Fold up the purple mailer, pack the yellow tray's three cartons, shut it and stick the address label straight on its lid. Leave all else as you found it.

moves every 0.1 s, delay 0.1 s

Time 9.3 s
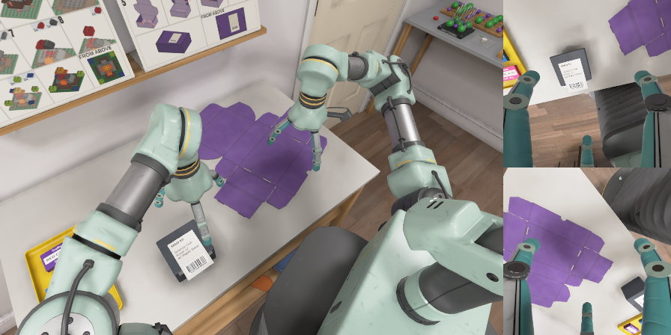C554 R536642375500600500439500421142t500418647i571541647m429541647e593610406 L471636323500600499561500580142t500582647i571459647m429459647e451590258

R500499498 L500499498
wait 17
R501497499t500501500i499500500m501500500 L501498499t500499500i499501500m501500500
R501492499t500509500i492496500m508496500 L501493499t500491500i492505500m508505500
R501488499t500512500i490494500m510494500 L501488499t500488500i490506500m510506500
R500489498t500511500i491494500m509494500 L501489498t500489500i490505500m510506500
Rt500507499i491495499m509495499 Lt500492500i491505500m509505500
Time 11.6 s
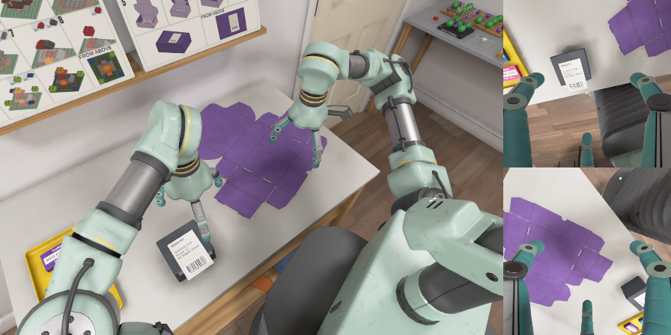C554 R536640375500600500439500421131t500427647i563537647m437537647e593609405 L471634324500600500561500580131t500574647i564463647m436463647e451589258

Rt500506500i491495500m509495500 L500498498t500494500i490505500m510506500
Rt500505500i491495500m509495500 Lt500495500i490506500m510505500
Rt500506500i490494500m510494500 Lt500495500i491506500m509505500
Rt500507500i490494500m510494500 Lt500493500i490506500m510506500
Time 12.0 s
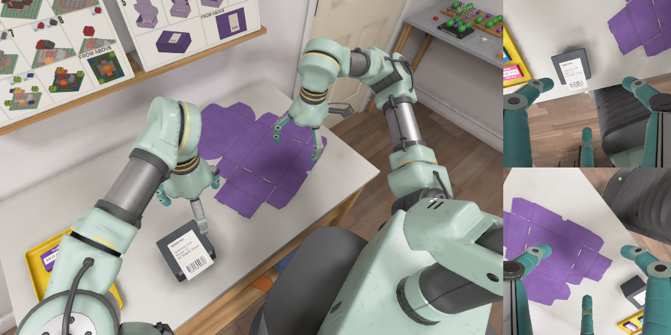C554 R536638375500600500439500421108t500436647i553530647m447530647e593608405 L471633324500600500561500579107t500564647i552470647m448470647e452588258

Rt500508500i490494500m510494500 Lt500492500i490506500m510506500
R501498497t500508500i490494497m510494497 L501498497t500492500i490506498m510506498
R501497497t500508500i490494493m510494493 Lt500492500i490506493m510506493
Rt500508500i490494489m510494489 Lt500492500i490506489m510506489
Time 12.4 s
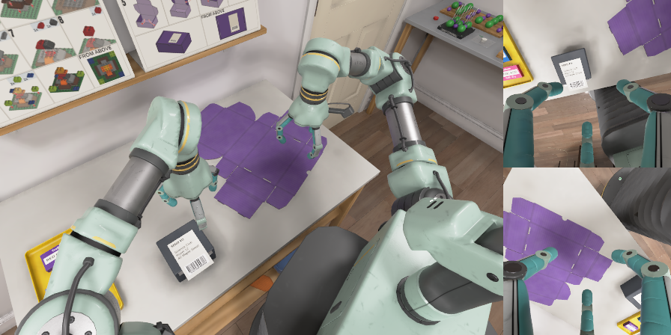C554 R536638375500600500439500421083t500445647i540523646m460523646e593608405 L472633324500600499561500579082t500555647i540477646m460477646e452588258

Rt500509500i490494489m510494489 Lt500492499i490506488m510506488
Rt500512493i496498494m504498494 Lt500489493i496502494m504502494
Rt500512490i497498497m503498497 Lt500488490i497502496m503502496
Rt500512488 Lt500487488
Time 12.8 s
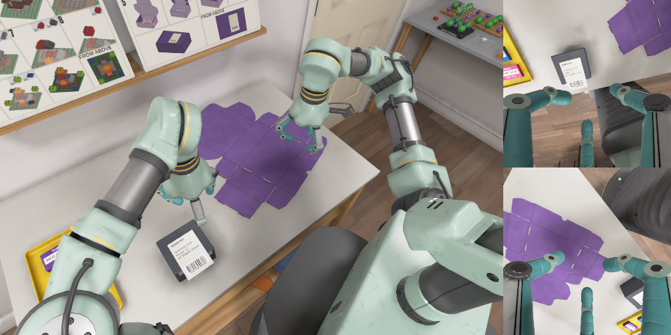C554 R536638375500600500439500421055t500457645i528516634m472516634e593608405 L472633323500600499561500580056t500544645i528484634m472484634e452588258

R500498498t500510495i496498497m504498497 L500497498t500490495i495502497m505503497
R500493498t500498502i500500499m500500499e498495500 L500493498t500502502i499500500m501500500e500496501
R500486498t500499500i499500500m501500500e498488500 L500486498t500501500e500489501
R500477498t500501496i501500501m499500501e498479500 L501478498t500499496e500481501
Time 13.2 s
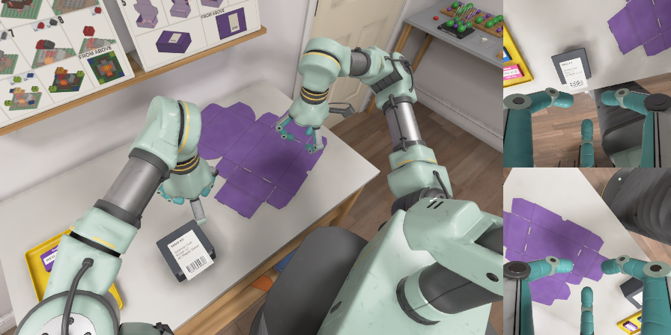C554 R536638375500600500439500421044t500469636i526515632m474515632e592607405 L472632323500600499561500579043t500532636i525486632m475486632e452588257

R500471498t500506496i493496497m507496497e498473499 L501471498t500494496i494504497m506504497e501474501
R500468498t500499499i501500500m499500500e498471499 L501468498t500501500i501500500m499500500e502472501
R501472499t500501499i498499499m502499499e499474500 L500472498t500500499i499501499m501501499e501475501
R501475499t500500499i503502501m497502501e499477500 L500476499t500500499i503498502m497498502e500477501
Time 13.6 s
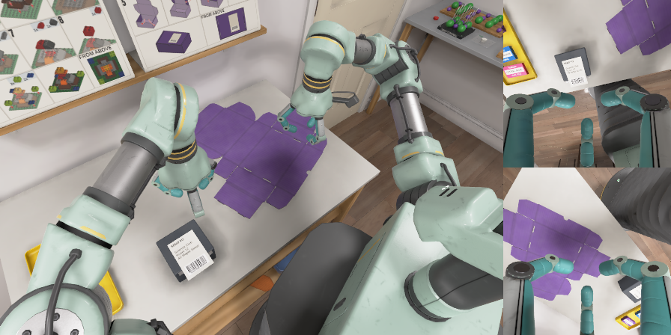C554 R536629375500600500439500421039t500470633i523513631m477513631e592599405 L472623323500600500561500580039t500530634i523487631m477487631e452579257

R500477499i502501501m498501501e499478501 L500477499m498499501e499478502
R500474498e498475500 L500475499e499476501
R500471498e498473500 L501472498i501499500e500475501
R500472498e498474500 L501473498e500475501
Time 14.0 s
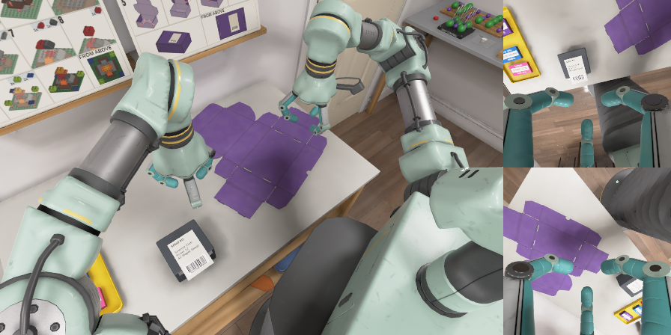C554 R536620375500600500439500421043t500470632i526515632m474515632e592590405 L472614323500600499561500580044t500530633i526485633m474485632e452571257

R500473498e498475500 L501473498e500475501
R500475498e498476501 L500475498e499476501
R500479498e499479501 L500479498e497479502
R501487499 L500487498e497487501
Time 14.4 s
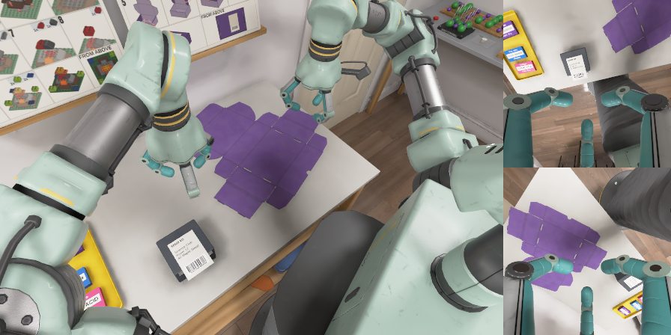C554 R536611375500600500439500421044t500470632i526515632m474515632e592581405 L472605323500600500561500579044t500530633i526485633m474485633e452561257

R501494499
hold
R500498498
hold
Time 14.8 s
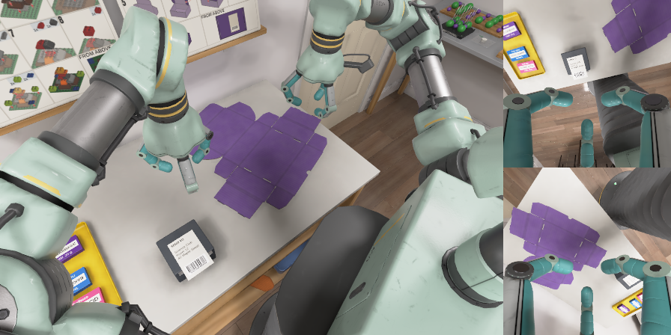C554 R536608375500600500439500421044t500470632i526515632m474515632e593577405 L472602323500600499561500579044t500530633i526485633m474485633e452558257

hold
hold
B499497501
B496488502
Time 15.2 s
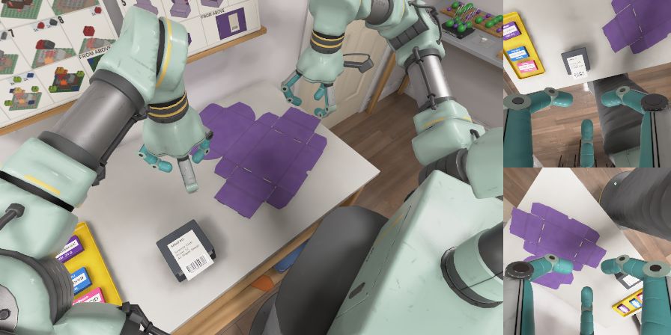C554 R536608375500600500439500421044t500470632i526515632m474515632e593577405 L472602323500600499561500580044t500530633i526485633m474485633e452558257

B491475505
B486462507
B483451510
B481444511
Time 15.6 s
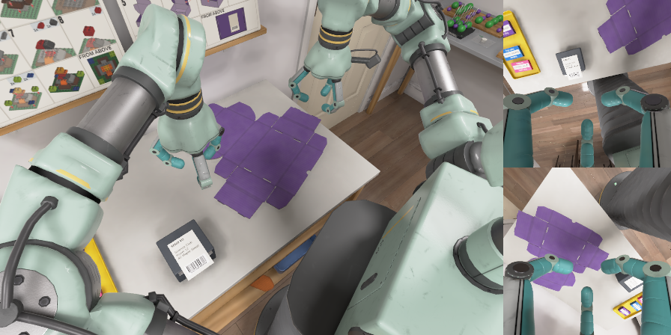C554 R543607380501600500441500420044t500470632i526515632m474515632e599577410 L479602327501600500559500580044t500530633i526485633m474485633e460558261

B479440512
B479439511
B480441511
B482447511
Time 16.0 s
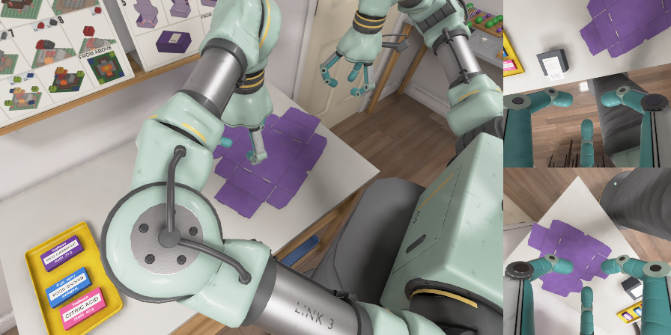C554 R563607395500600500443500418044t500470632i526515632m474515632e615577425 L500602340500600499557501582044t500530633i526485633m474485633e480558271

B484455509
B488465507
B492478504
B496491502
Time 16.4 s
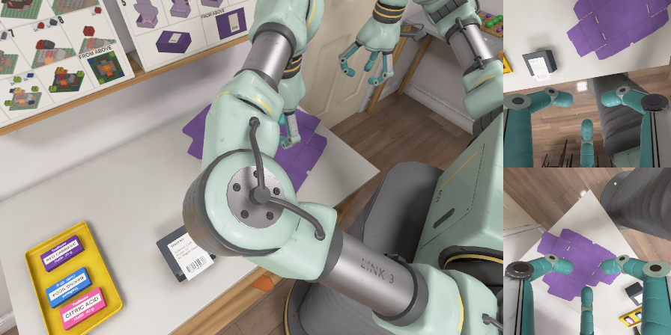C554 R575608405500600499445499416044t500470632i526515632m474515632e626577437 L514602348500600499555501584044t500530633i526485633m474485633e497558280

hold
hold
hold
hold
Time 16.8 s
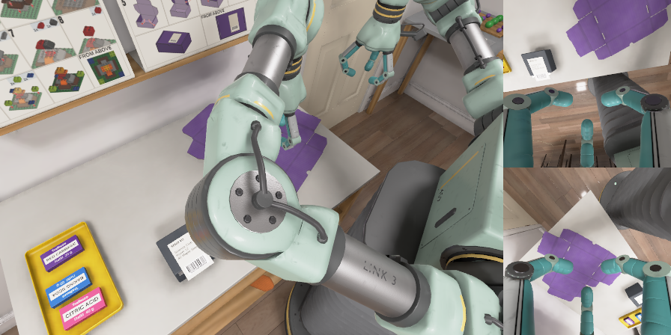C554 R574607404500600500445500416044t500470632i526515632m474515632e628577438 L513602347501600500555500584044t500530633i526485633m474485633e499558280

hold
hold
hold
hold
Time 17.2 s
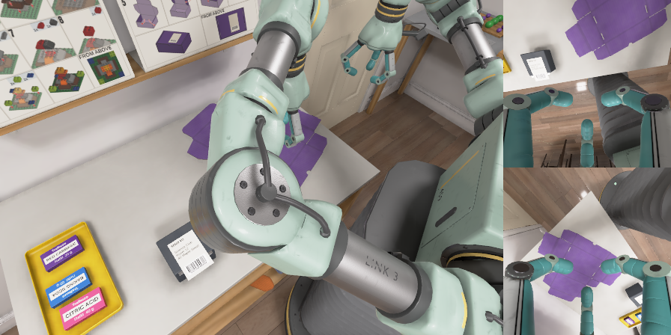C554 R575608405500600499445500416044t500470632i526515632m474515632e629577439 L515602349500600499555501584044t500530633i526485633m474485633e499558281

L499499497
hold
R502499499 L503500500500500499500
L504502503501501498500
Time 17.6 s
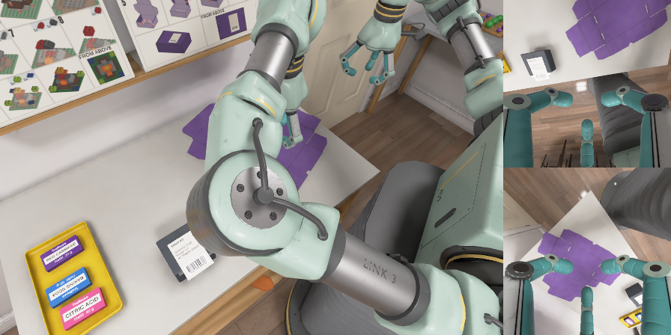C554 R575607404500600500445500416044t500470632i526515632m474515632e629577439 L514602348500600500555500584044t500530633i526485633m474485633e499558281

L505506505502501496500
L506508507503502494500e495512503
L508511509504502492500e495513504
L510513512505502490500e494516504
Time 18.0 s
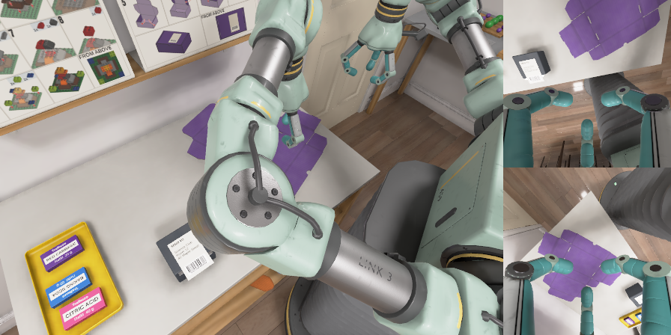C554 R575608405500600500445500416044t500470632i526515632m474515632e629577439 L516604351505600502556495583044t500530633i526485633m474485633e498560282

L513515515506501487500e492522505
L516516517507501485500e491526506
L518517519509500483500e491528507
L520517522510500481500e491531506
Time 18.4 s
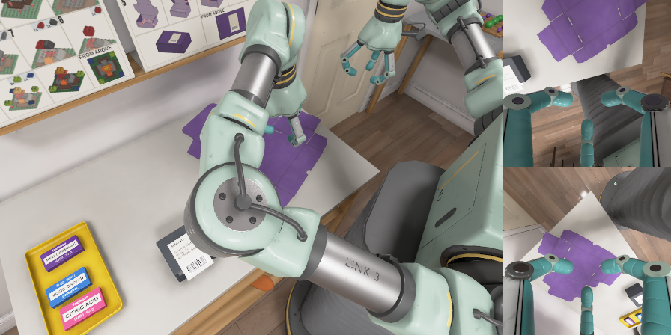C554 R575607405500600500445500416044t500470632i526515632m474515632e629577439 L521610357521597509555481581044t500530633i526485633m474485633e496566284

L522516524511498478500e491535506
R500498498 L524514525511497476500e491539506
L524512527511495473500e492543506
L523509529512493471500e493546505
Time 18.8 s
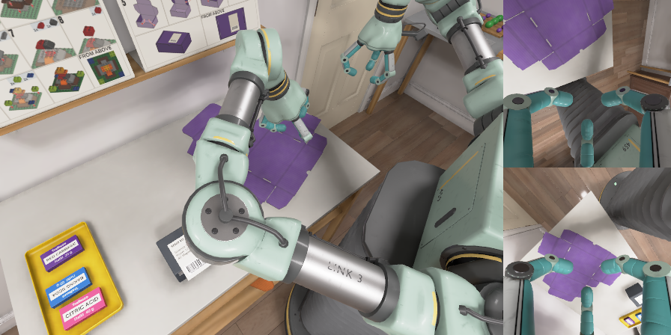C554 R575607405500600500445500416044t500470632i526515632m474515632e629577439 L529616366545587521545457578044t500530633i526485633m474485633e493578285

L521506531512490469500e494550502
L518503532512487467500e496552501
L513499533511484465500e498553499
L505498533510482462500e501557499
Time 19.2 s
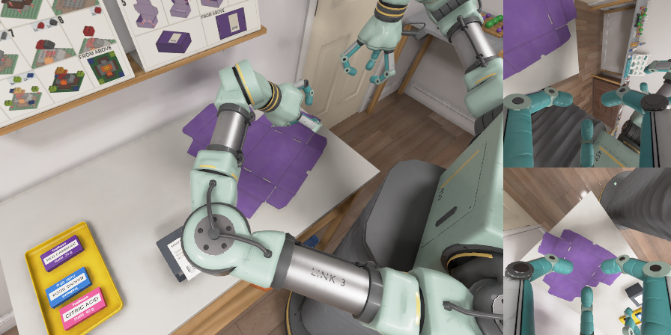C554 R575607405500600500445500416044t500470632i526515632m474515632e629577439 L537617379570560539515434574044t500530633i526485633m474485633e490594287

L496497534508479461500e504559499
L486496534506476459500e506557496
L476498533504474458500e509556495
L466501531502472456500e511553493
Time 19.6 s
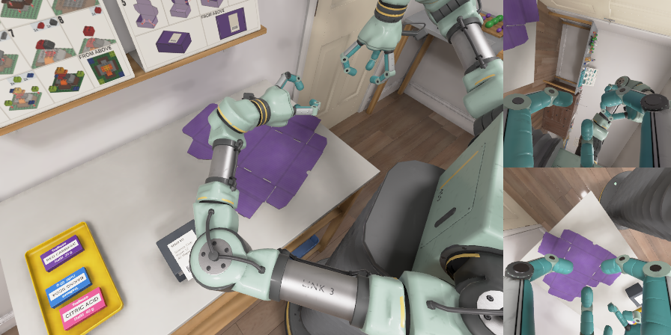C554 R575607405500600500445500416044t500470632i526515632m474515632e629577439 L536615392576519562463433565044t500530633i526485633m474485633e491613286

L457503528499471456500e512548494
L452506526497472458500e512539495
L451506522495474461500e510529498
L454505520494477464500e508519501
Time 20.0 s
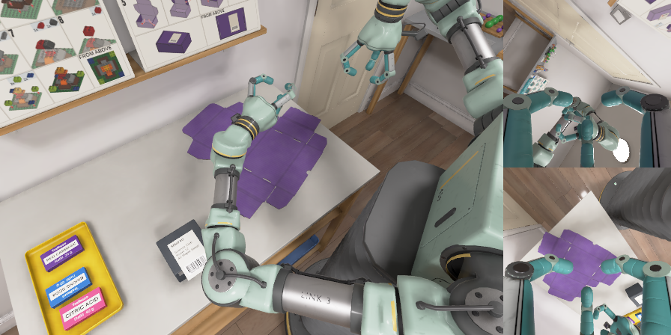C554 R575607405500600500445500416044t500470632i526515632m474515632e629577439 L520616403551486585417467545044t500530633i526485633m474485633e495630283

L458503518492480468500e505509504
L463503517491483471500e502500507
L468503516490485473500e500494509
L472505515489486475500e499490510
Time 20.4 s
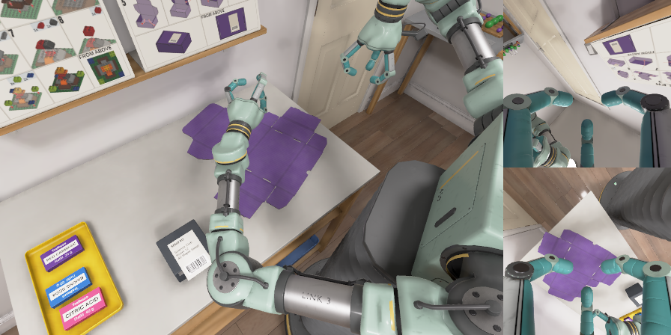C554 R575607405500600500445500416044t500470632i526515632m474515632e629577439 L502618411520481596403511522044t500530633i526485633m474485633e496633284

L474507514488488477500
L476511512486488479500
L478516510484489479500e498485510
L479521507482488480500
